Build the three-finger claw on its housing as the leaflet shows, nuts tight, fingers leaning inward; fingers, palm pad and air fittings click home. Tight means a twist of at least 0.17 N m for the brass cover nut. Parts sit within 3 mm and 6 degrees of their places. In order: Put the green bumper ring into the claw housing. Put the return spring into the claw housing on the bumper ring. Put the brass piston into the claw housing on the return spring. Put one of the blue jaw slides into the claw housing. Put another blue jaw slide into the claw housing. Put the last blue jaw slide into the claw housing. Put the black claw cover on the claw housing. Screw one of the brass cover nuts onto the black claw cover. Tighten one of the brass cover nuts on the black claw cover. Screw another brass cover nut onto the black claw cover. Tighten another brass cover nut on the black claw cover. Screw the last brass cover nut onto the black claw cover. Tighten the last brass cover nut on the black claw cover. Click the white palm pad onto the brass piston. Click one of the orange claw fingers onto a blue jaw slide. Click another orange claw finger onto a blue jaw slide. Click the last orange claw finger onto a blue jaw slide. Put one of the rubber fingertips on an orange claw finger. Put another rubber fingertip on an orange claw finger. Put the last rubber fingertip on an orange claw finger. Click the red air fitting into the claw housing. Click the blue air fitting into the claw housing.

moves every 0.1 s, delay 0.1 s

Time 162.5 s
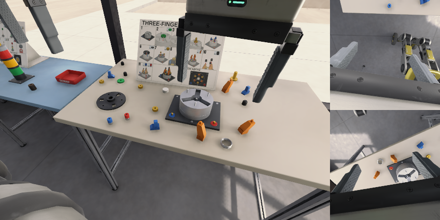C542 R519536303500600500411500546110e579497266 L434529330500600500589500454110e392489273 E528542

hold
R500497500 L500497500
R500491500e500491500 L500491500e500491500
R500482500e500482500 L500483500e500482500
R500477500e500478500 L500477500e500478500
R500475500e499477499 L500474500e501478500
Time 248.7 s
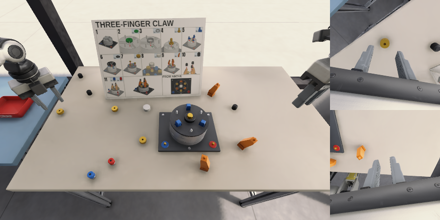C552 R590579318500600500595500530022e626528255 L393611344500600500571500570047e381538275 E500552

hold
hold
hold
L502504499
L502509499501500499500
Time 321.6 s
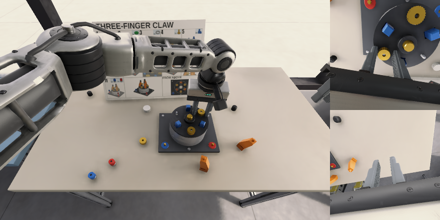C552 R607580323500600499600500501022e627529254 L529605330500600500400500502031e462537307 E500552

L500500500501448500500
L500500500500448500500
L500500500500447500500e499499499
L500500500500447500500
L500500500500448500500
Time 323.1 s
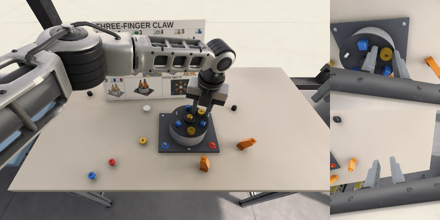C552 R607580323500600499600500501022e627529254 L529606330500600500597500476030e462537307 E500552

hold
hold
hold
L498500501500510500500
L498500501500524500500
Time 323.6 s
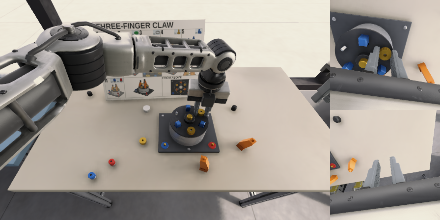C552 R607580323500600499600500501022e626529254 L529606330500600500599500487024e462537307 E500552

L498500501500539500500
L498500501500550500500e498498500
L498500501500555500500
L498500500500557500500
L498500500500557500500
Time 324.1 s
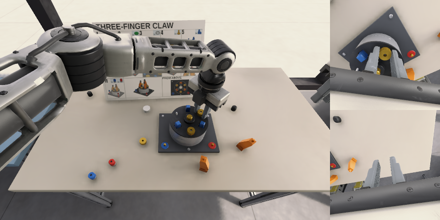C552 R607581323500600499600500501022e626529254 L529606330500600500565500424024e462538307 E500552

L498500500500558500500e501498501
L498500500500558501500
L498500500500557501500
L498500500500557500500
L498500500500558500500e500498501
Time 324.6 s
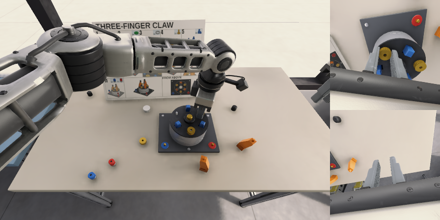C552 R607580323500600499600500501022e626529253 L529606330500600500455500411024e462538306 E500552

L498500500500556500500
L498500500500552501500
L498500500501548500500
L498500500500545500500e499497500
L498500500500542501500
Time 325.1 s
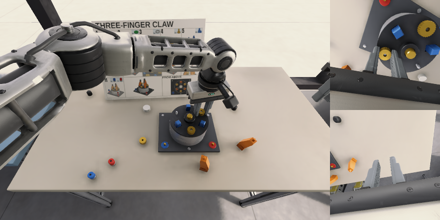C552 R607580323500600499600500501022e626529254 L529605330501600500401501487024e462537307 E500552

L498500500500540501500
L497500499500538501500
L497500500500536500500
L498500501500533500500
L498500501500531501500e501497500
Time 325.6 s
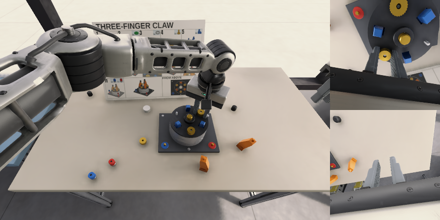C552 R607580323500600499600500502022e626529254 L529606330501600500416500554024e461538307 E500552

L498500501500529501500
L498500501500527500500
L499500501500520500500
hold
hold
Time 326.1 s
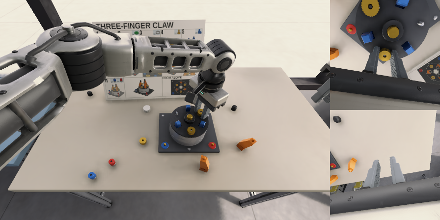C552 R607580323500600499600500501022e627529254 L529606330500600500446500584024e462537307 E500552

L499500501501501500510
L499500501501501500509
hold
hold
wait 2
L499490499500499500500
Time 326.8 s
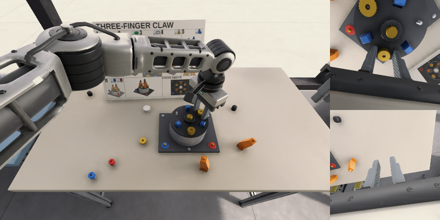C552 R607580323500600499600500501022e627529254 L529606330500600501447499585033e462537307 E500552

L496481499500496500500
L487478496500488500500
L478480492499479500500e475484506
L471486490499472500500
L468492490500468500514
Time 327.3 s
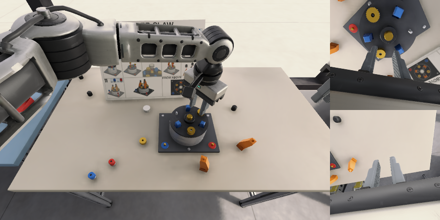C552 R607580323500600499600500501022e627529254 L523597328500600500433500574033e454531308 E500552

L471496490500467500500
L474498490499467501500
L476499492499467501500e477494499
L478500493500466500500
L479502493500466500500
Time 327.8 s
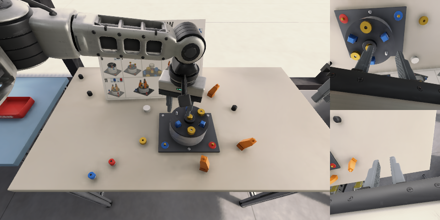C552 R607580323500600499600500501022e626529254 L508594323500600500402500521047e438528309 E500552

L480503493499466500500
L481503493499467501500
L481503493500467501500
L480504493500466500500e482499496
Re500500499 L480506493500466500500e481499495
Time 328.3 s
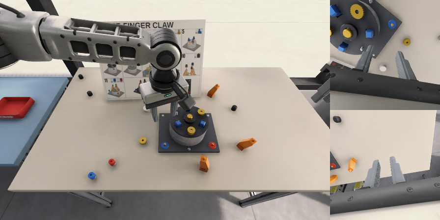C552 R607580323500600499600500501022e627529254 L497596319500600500410500457047e427529307 E500552

L479508493500467500500e480502494
L479510493499467500500e481506494
L479514493499467500500e481506493
L479520492500467500500
L483526493500469501500
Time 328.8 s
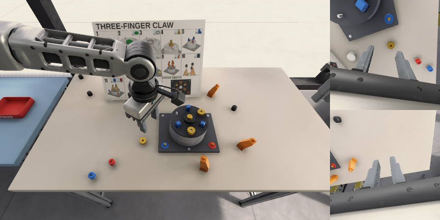C552 R607580323500600499600500501022e627529254 L485601315500600499453500412047e415530304 E500552

L487529495500472501500
L492526497500479500500
L496520499500485500500
L498511500500492500500
L500504500
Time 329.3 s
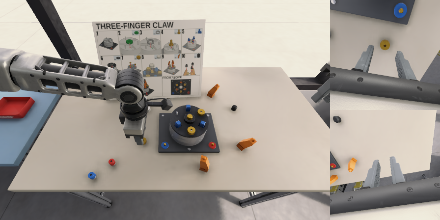C552 R607580323500600499600500501022e627529254 L479614312500600500498500400047e411538302 E500552

hold
hold
L501504500
L501509500
L501514499
